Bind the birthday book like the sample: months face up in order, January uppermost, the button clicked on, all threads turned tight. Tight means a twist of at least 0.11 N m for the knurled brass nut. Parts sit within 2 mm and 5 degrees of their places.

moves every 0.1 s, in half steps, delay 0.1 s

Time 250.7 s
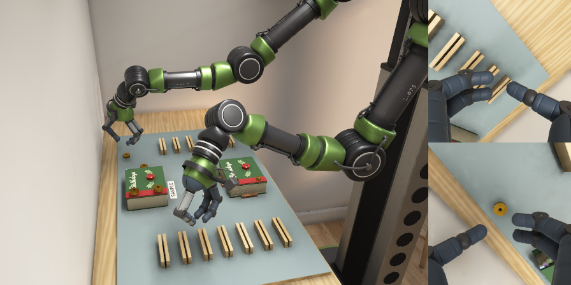C529 R425650519500600500596500471030t500476629i512523631m488523631e526585533 L491635401492598480441479422015t500517629i512484631m488484631e588612438

hold
R502510500
R504522501500500502500
R504536503
R504544503
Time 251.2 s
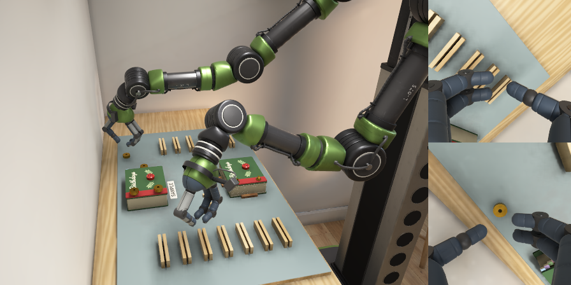C529 R425653519500600500596500471030t500476629i512523631m488523631e526585533 L491635401492598480441479422015t500517629i512484631m488484631e588612438

R504548503
R504548503
R504540503
R504530501
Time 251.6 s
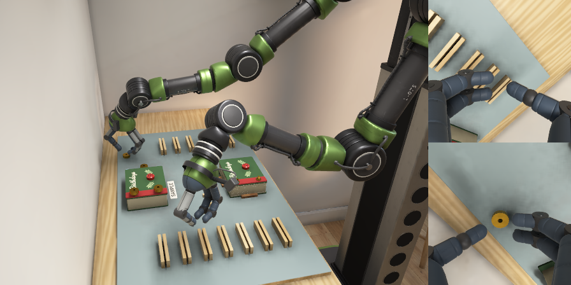C529 R426662519500600500596500471030t500476629i512523631m488523631e524583533 L491635401492598480441479422015t500517629i512484631m488484631e588612438

R504518501
R502510500
hold
hold
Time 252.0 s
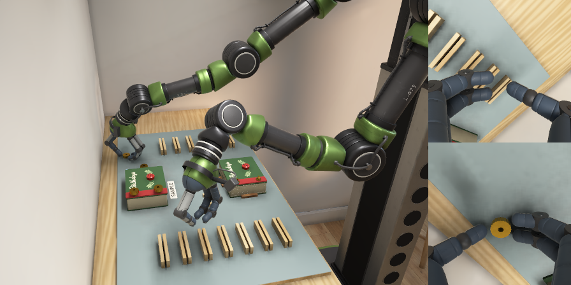C529 R425665519500600500596500471029t500476629i512523631m488523631e522580533 L491635401492598480441479422015t500517629i512484631m488484631e588612438

R506500501
Rt500499501
hold
Rt500503501i500496500m500495500
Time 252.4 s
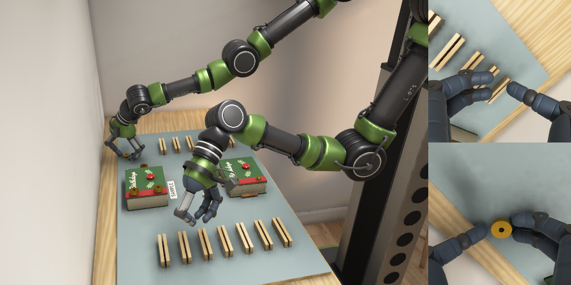C529 R425665519499600500596501471029t500477629i512523631m488523631e522580533 L492635401492598480441479422015t500517629i512484631m488484631e588612438

Rt500504501i500495500
Ri500495500m500495500
Rt500505500i500495500m500495500
Rt500505500i500495500m500495500
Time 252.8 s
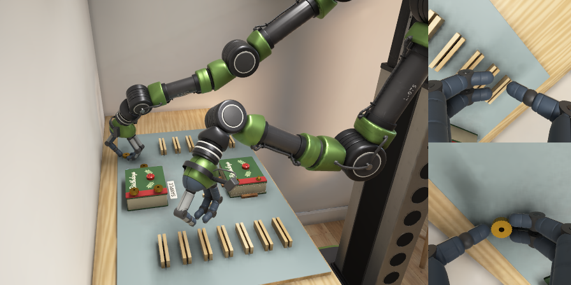C529 R425665519499600500596501471021t500480629i512518631m488518631e522580533 L491635401492598480441479422015t500517629i512484631m488484631e588612438

Rt500505500i500495500m500495500
Rt500499500i500500499m500497500
R506500501t500502499i500498499m500498499
Rt500505497i500496497m500497497
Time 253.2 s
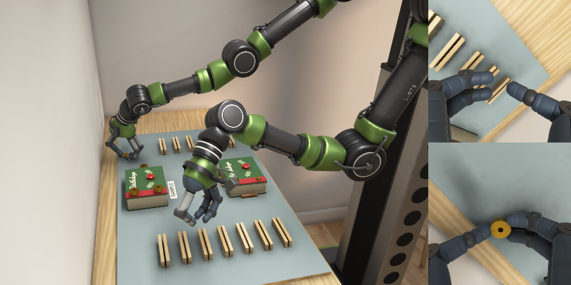C529 R425665519499600500596501471017t500482629i512517631m488515632e522580533 L492635401492598480441479422015t500517629i512484631m488484631e588612438

Rt500507497i500495498m500496497
R506498503
hold
Ri500495498
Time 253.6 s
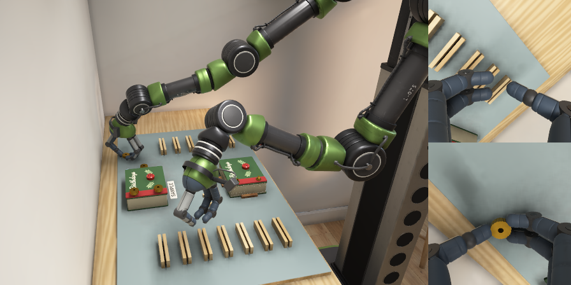C529 R425665519500600500596500471015t500483629i512516630m488515630e522580533 L491635401492598480441479422015t500517629i512484631m488484631e588612438

hold
hold
R504494501 L502496502
R504486501e496482499 L502488502e496488499
R504472501e496468499 L502474500e496474499
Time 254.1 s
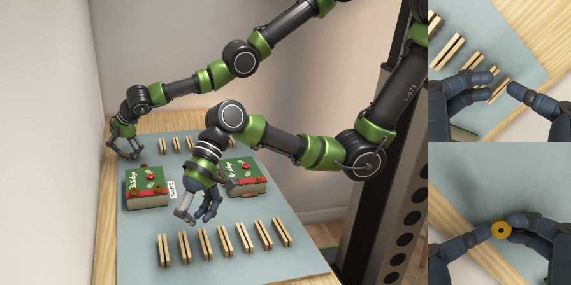C529 R425665519500600500596500471015t500483629i512516631m488515630e523580533 L491635401492598480441479422015t500517629i512484631m488484631e588612438

R504456501e496454499 L502458500e496458499
R506442501e500452500 L504444501e494450499
R506434501e502452500 L504436501e492446499
R506438501e500448500 L502440500e494446499
